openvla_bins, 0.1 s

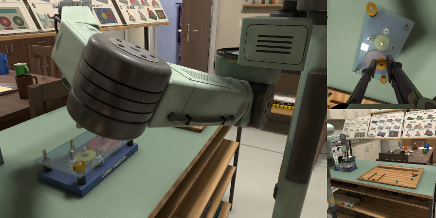R -192 25 659, 0 93 37, -99 -4 11, 25. Base. Camera 384, 0 -93 -36

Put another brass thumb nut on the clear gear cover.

115 131 115 128 119 125 36 128 128 128
